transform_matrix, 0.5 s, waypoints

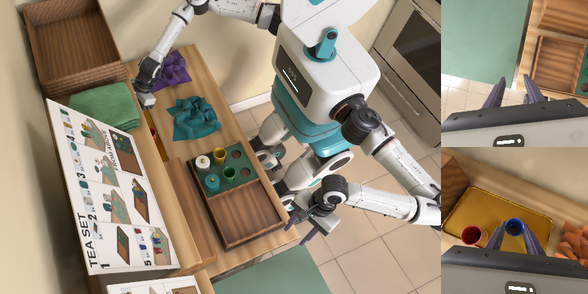R 668 -254 64, 50 14 -85, 27 -96 0, 46. L 314 412 159, 24 9 -97, 34 -94 0, 50. Base. Camera 674 583 1230, -22 -44 -87, -92 40 3
right matrix: 0.824 0.266 0.501 0.668 0.228 -0.964 0.136 -0.254 0.519 0.002 -0.855 0.064; gripper: 0.046
left matrix: 0.908 0.341 0.243 0.314 0.330 -0.940 0.086 0.412 0.258 0.003 -0.966 0.159; gripper: 0.050
base: 0.000 0.000 0.000

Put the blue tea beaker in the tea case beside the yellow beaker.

right matrix: 0.824 0.273 0.497 0.566 0.237 -0.962 0.137 -0.257 0.515 0.005 -0.857 0.118; gripper: 0.040
